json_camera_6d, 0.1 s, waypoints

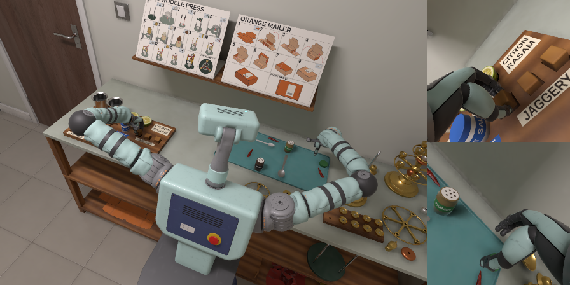R 508 35 1382, -9 71 70, 36 -63 68, 53, tips 12 7 104, 18 72 106, 3 72 105. L -390 -59 1445, -9 71 70, -37 63 -68, 23, tips 12 -22 104, 17 -58 105, 3 -58 105. Base. Camera 1056, 9 -71 -70
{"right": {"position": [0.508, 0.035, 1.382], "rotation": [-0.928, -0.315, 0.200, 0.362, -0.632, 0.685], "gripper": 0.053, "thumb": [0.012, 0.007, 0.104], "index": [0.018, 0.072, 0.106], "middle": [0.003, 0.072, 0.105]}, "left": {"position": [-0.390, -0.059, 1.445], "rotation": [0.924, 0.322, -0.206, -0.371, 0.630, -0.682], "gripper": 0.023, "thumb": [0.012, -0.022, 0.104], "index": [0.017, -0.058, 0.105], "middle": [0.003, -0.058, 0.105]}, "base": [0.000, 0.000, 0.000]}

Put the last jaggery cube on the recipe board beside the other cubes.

{"right": {"position": [0.508, 0.035, 1.382], "rotation": [-0.922, -0.326, 0.209, 0.376, -0.631, 0.679], "gripper": 0.053, "thumb": [0.012, 0.006, 0.104], "index": [0.018, 0.072, 0.106], "middle": [0.003, 0.072, 0.105]}, "left": {"position": [-0.391, -0.051, 1.454], "rotation": [0.929, 0.314, -0.195, -0.359, 0.636, -0.683], "gripper": 0.008, "thumb": [0.014, -0.034, 0.101], "index": [0.017, -0.049, 0.103], "middle": [0.003, -0.054, 0.104]}, "base": [0.000, 0.000, 0.000]}
